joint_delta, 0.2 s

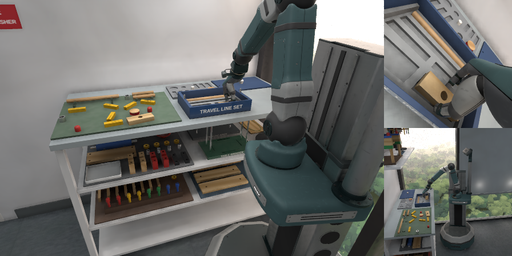R joints 84 6 126 23 -9, 117 -426 35, -11 18 -98, 23 -95 -21, 23, tips 15 20 124, 15 70 126, 6 45 63. Torso joints 472. Base. Camera 378 573 460, -7 -87 -49, -100 8 1

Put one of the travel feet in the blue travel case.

R500500500500500501t500498500i500502500m500500500 B500500500
